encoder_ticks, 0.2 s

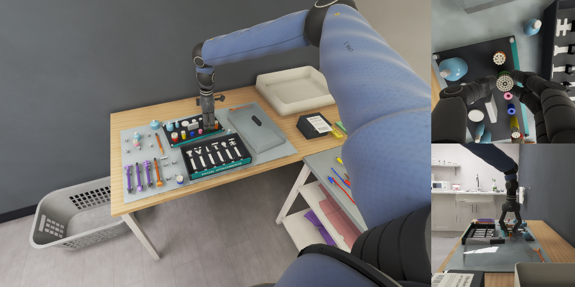R joints 97 34 -120 80 -65 10 -31, 882 -301 63, -1 0 -100, -98 22 1, 22, tips 0 -22 177, 15 23 178, -15 22 178. Torso joints 707. Camera 132 -37 763, 63 -26 -73, -38 -93 0
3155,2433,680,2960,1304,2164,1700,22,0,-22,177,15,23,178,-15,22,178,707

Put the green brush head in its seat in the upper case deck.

3155,2433,680,2960,1304,2164,1700,23,0,-23,176,15,25,178,-15,24,178,707
